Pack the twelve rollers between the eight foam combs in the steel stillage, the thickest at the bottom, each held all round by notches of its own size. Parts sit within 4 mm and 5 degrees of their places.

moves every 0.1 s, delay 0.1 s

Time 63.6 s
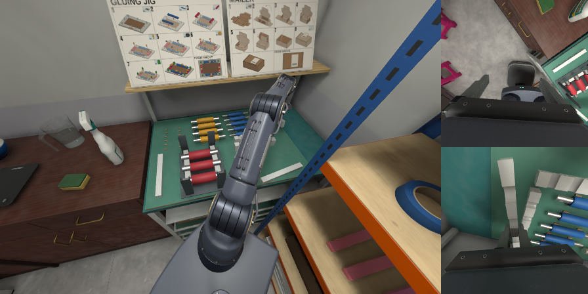C548 R575634434500595530417517447016e538566348 L380565264500600500553500585110e424537207 E442549

R483492480494483493500
R482493480494482494500
R482494480495482495500
R482494479495482495500
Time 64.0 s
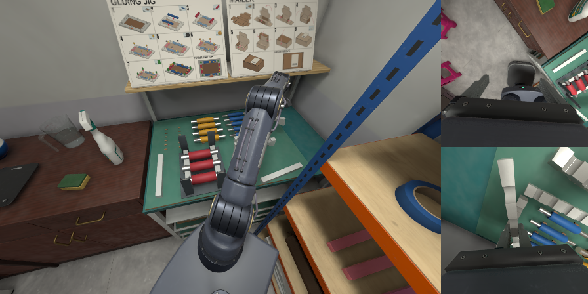C548 R567632426503597523436519426016e533558343 L380565264500600500553500585110e424537207 E442549

R482494479495482496500
R482493480494482496500
R482493480494482496500
R481493479495481497500
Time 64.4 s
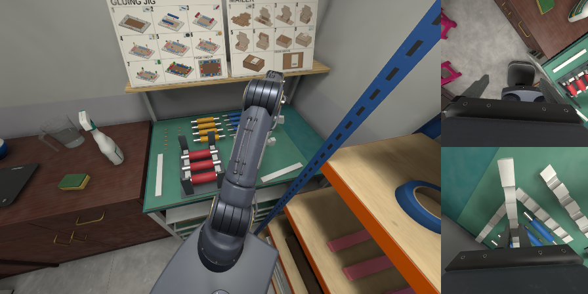C548 R560629418504599516459516410016e530552338 L380565264500600500553500585110e424537208 E442549

R481493478495481497500
R482493479495482497500
R482493480494482498500
R482493480494482499500
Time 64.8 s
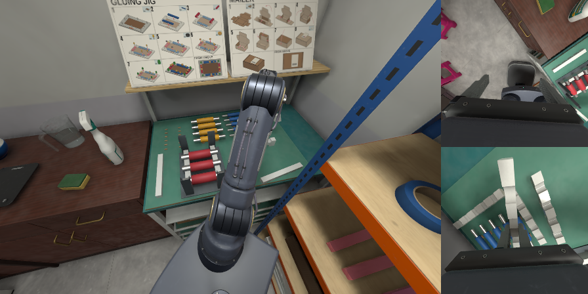C548 R551627409505599509487510401016e528547332 L380565264500600500553500585110e424537208 E442549

R482493480495482499500
R482492479495481499500
R482493479495481499500
R482493479495481499500
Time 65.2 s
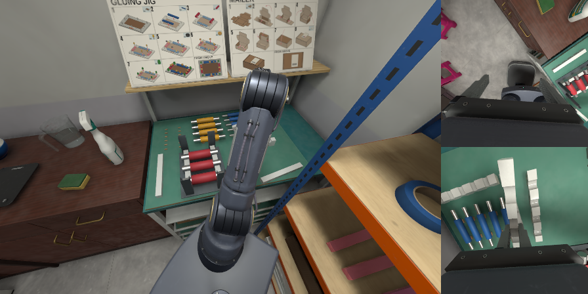C548 R543624400505600502518501402016e526543326 L380565264500600500553500585110e424537208 E442549

R482493480494482499500
R482492479494481500500
R482492480495481501500
R482492479495482501500
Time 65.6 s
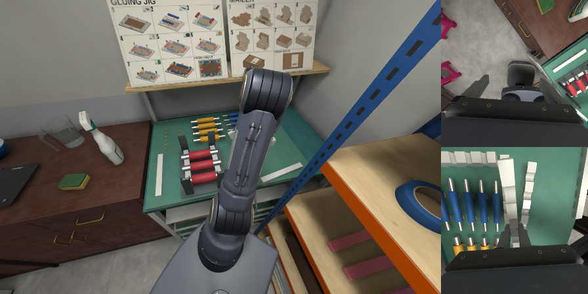C548 R536621393505600497542495409016e526539320 L380565264500600500553500585110e424537208 E442549

R482493479494482501500
R482493480494482501500
R481493480495481501500
R482492479495481502500
